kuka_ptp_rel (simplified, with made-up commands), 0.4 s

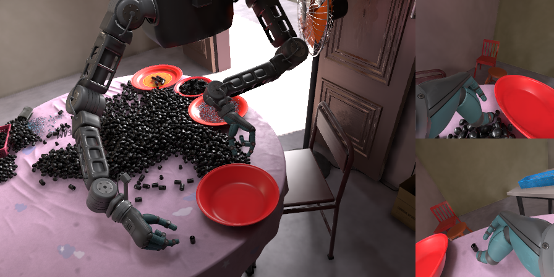R joints 9 45 -9 68 110 -38 -9, 590 -428 42, 28 78 -57, 94 -33 1, 17, tips 15 24 124, 15 69 125, 6 43 74, -10 40 67. L joints 45 9 -92 99 -7 -96 150, 453 -100 65, 47 -43 -77, -68 -73 0, 16, tips 15 -25 124, 15 -69 125, 6 -43 74, -10 -40 66. Torso joints 330. Base. Camera 1154 -585 807, -70 36 -62, 52 85 -9

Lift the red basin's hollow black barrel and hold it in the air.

R: PTP_REL {A1 0.44, A2 -0.47, A3 -0.45, A4 -0.23, A5 -0.40, A6 0.32, A7 0.09}
R: GRIP(14.1)
R: SET_thumb({thumb_x -0.2, thumb_y 1.2, thumb_z 0.0})
R: SET_index({index_x 1.3, index_y 0.0, index_z 0.0})
R: SET_middle({middle_x 0.1, middle_y 0.8, middle_z -0.5})
L: GRIP(16.7)
